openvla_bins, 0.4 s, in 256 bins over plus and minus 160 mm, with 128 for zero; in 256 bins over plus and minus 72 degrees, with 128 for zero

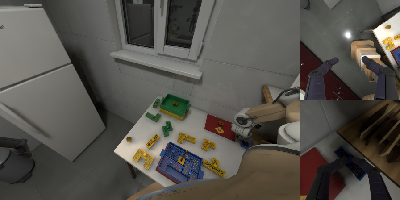R 614 246 674, 65 44 62, 23 67 -71, 10, tips 0 -14 146, 0 13 146. L -380 163 282, 0 73 68, 90 -30 32, 59, tips 0 38 146, 0 -38 146. Base. Head -26 43. Camera 1477, 0 -73 -68

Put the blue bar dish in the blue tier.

107 100 100 125 128 125 0 128 128 128 128 127 127 128 128 128 128 128 128 121 128 128 128 128 128 128 128 128 128 128 128
